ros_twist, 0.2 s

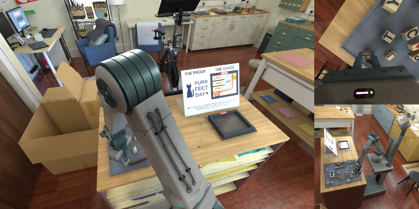R 398 179 39, -1 -1 -100, 77 -64 0, 24. Base. Camera 4 126 719, 72 -21 -67, -29 -96 0

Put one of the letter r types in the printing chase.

twist: {linear: {x: -0.001, y: 0.001, z: 0.066}, angular: {x: 0.00, y: -0.01, z: 0.00}}
gripper: {position: 0.000}
cmd_vel: {linear: {x: 0.000, y: 0.000}, angular: {z: 0.00}}
